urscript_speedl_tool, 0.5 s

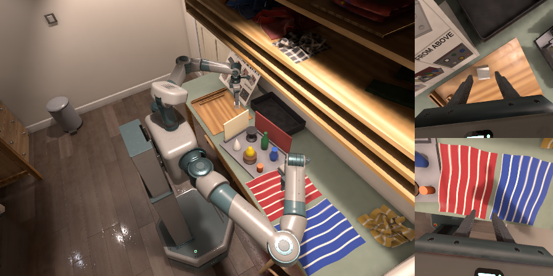R 256 1131 604, 0 100 0, 44 0 -90, 49. L 72 1238 1432, -1 100 0, 4 0 -100, 66. Base. Camera 1318, -8 75 66, 99 11 0

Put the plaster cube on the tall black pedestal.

speedl(in_tool([0.000, 0.000, 0.000, 0.00, 0.00, 0.00]), a=5) # right
rq_move(157) # right
speedl(in_tool([0.001, -0.001, 0.061, 0.00, 0.00, 0.00]), a=5) # left
rq_move(124) # left
set_base([0.000, 0.000, 0.000])
